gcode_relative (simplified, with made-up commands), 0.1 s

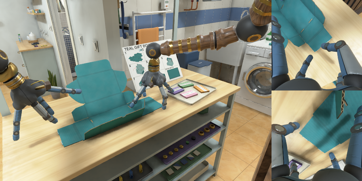R 610 -237 877, 0 0 -100, 100 -3 0, 157, tips 0 -88 179, 146 0 158, 0 88 178, -143 0 160. L 634 283 977, -1 -41 -91, -100 3 -1, 50, tips 0 35 179, 144 0 159, 0 -35 179, -146 0 157. Base. Camera -68 329 1377, 75 -49 -44, -57 -82 -4

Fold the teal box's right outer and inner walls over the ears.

T1 G91 G1 X0.0 Y0.0 Z0.0 A0.0 B0.0 C0.0 S157.9
T2 G91 G1 X0.0 Y0.0 Z0.0 A0.0 B0.0 C0.0 S55.0
T2 M100 (thumb) 0.0 5.9 0.0
T2 M100 (index) 1.0 0.3 -1.0
T2 M100 (middle) 0.0 -2.9 -0.6
T2 M100 (ring) -0.5 0.0 -1.0
